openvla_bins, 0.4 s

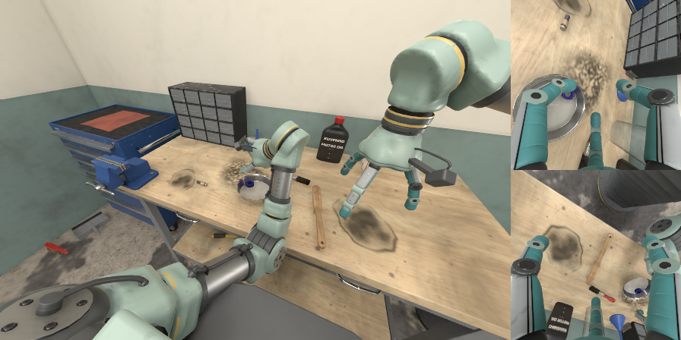R 240 50 370, 0 80 60, -92 -23 31, 142, tips 0 -82 147, 71 41 147, -71 41 147. L -20 -37 623, -44 14 89, -38 -93 -4, 68, tips 0 42 147, 36 -21 147, -36 -21 147. Camera 1396, 0 -80 -60

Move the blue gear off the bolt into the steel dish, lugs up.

128 128 128 128 128 128 255 128 128 128 128 128 128 128 128 128 118 136 114 128 128 128 144 128 128 128 128 128 128 128 128 128
